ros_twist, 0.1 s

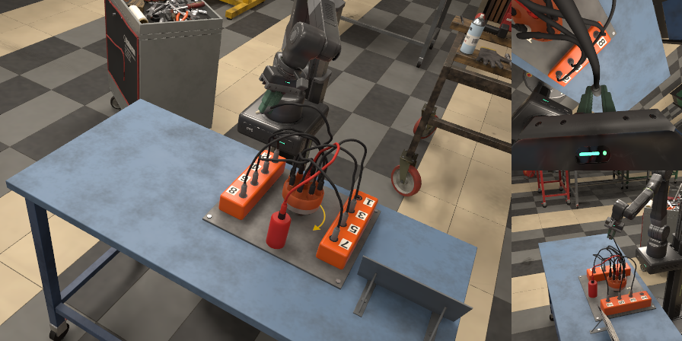R 450 88 306, 16 -26 -95, 77 -57 29, 15. Base. Camera 1569 529 1028, -73 -29 -62, -46 88 14

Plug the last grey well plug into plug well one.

twist: {linear: {x: -0.081, y: 0.204, z: 0.023}, angular: {x: 0.08, y: -0.39, z: -0.94}}
gripper: {position: 0.000}
cmd_vel: {linear: {x: 0.000, y: 0.000}, angular: {z: 0.00}}
